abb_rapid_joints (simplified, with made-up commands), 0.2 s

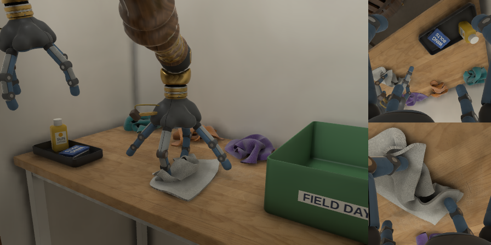R joints 9 0 -34 76 0 -76 14, 475 -58 29, 0 0 -100, 98 19 0, 98, tips 0 -62 178, 141 0 162, 0 56 177, -139 0 163. L joints -37 -41 18 131 7 -80 -56, 317 251 226, 21 -1 -98, -17 99 -4, 180, tips 0 100 179, 99 0 179, 0 -99 179, -100 0 179. Torso joints 722. Base. Camera -181 -481 339, 83 50 -25, 52 -86 0
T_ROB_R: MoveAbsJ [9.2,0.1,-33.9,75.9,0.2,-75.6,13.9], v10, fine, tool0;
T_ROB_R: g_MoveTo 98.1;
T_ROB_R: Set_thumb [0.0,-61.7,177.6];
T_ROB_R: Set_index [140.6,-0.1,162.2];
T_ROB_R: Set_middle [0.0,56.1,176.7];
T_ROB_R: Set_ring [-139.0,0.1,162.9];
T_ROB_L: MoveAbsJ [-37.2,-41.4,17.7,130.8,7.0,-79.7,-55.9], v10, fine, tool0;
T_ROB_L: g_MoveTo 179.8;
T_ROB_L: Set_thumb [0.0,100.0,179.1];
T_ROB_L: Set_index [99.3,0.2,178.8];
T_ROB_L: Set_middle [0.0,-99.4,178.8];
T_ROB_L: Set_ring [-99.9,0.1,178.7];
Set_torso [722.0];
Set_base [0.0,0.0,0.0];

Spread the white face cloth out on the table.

T_ROB_R: MoveAbsJ [9.4,-0.1,-33.7,75.9,0.1,-75.5,13.5], v20, fine, tool0;
T_ROB_R: g_MoveTo 77.1;
T_ROB_R: Set_thumb [0.0,-49.5,176.0];
T_ROB_R: Set_index [132.3,-0.1,168.3];
T_ROB_R: Set_middle [0.0,43.9,174.7];
T_ROB_R: Set_ring [-131.2,0.1,168.3];
T_ROB_L: g_MoveTo 180.1;
T_ROB_L: Set_thumb [0.0,99.8,179.1];
T_ROB_L: Set_index [99.7,0.3,178.7];
T_ROB_L: Set_middle [0.0,-99.6,178.6];
T_ROB_L: Set_ring [-99.8,0.2,178.9];
Set_base [0.0,0.2,0.0];
